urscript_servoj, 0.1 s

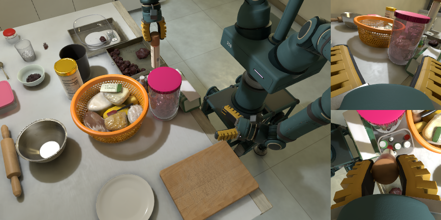R joints 34 37 50 100 147 -56 -52, 563 -141 287, 6 36 -93, 99 -17 0, 32. L joints 43 46 4 122 91 72 -2, 497 240 162, 68 -73 0, -73 -68 0, 81. Torso joints 103. Camera 921 595 934, -29 -51 -81, -88 47 2
servoj([0.5940, 0.6387, 0.8764, 1.7396, 2.5612, -0.9756, -0.9135]) # right
rq_move(162) # right
servoj([0.7511, 0.8080, 0.0687, 2.1274, 1.5823, 1.2604, -0.0299]) # left
rq_move(19) # left
set_torso([0.103])

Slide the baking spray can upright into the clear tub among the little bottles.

servoj([0.5396, 0.6755, 0.8562, 1.6876, 2.5395, -0.9901, -0.8896]) # right
rq_move(250) # right
servoj([0.7510, 0.8097, 0.0685, 2.1243, 1.5818, 1.2602, -0.0276]) # left
rq_move(20) # left
